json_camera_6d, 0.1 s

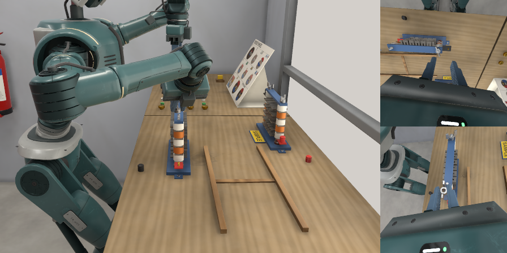R -33 -54 996, -21 44 87, 96 -8 27, 16. L -42 -203 1188, -1 94 34, 15 -33 93, 36. Base. Camera 490, 1 -94 -34
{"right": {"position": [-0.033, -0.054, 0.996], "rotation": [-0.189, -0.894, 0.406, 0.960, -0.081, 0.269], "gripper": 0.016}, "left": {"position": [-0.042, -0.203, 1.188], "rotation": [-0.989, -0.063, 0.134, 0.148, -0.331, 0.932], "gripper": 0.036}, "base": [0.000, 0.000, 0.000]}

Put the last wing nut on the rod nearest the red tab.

{"right": {"position": [-0.032, -0.055, 0.996], "rotation": [-0.187, -0.895, 0.404, 0.960, -0.080, 0.267], "gripper": 0.000}, "left": {"position": [-0.042, -0.203, 1.188], "rotation": [-0.989, -0.063, 0.134, 0.148, -0.331, 0.932], "gripper": 0.036}, "base": [0.000, 0.000, 0.000]}
